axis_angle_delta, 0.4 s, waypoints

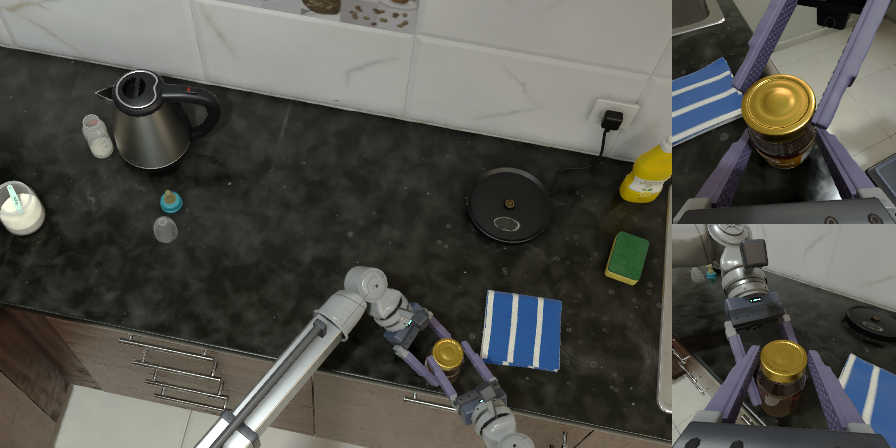R 701 -372 102, 75 55 -37, 59 -81 0, 58. L 706 -367 36, -27 -71 -65, -93 36 0, 69. Camera 142 -257 1728, 43 8 -90, 21 -98 1

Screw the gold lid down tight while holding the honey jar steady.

right position: -0.1 0.2 -0.1; rotation: 0.00 0.02 -1.00 17.2; gripper: 4.9
left position: 0.0 0.0 0.0; rotation: 0.41 -0.07 0.91 0.2; gripper: 5.9
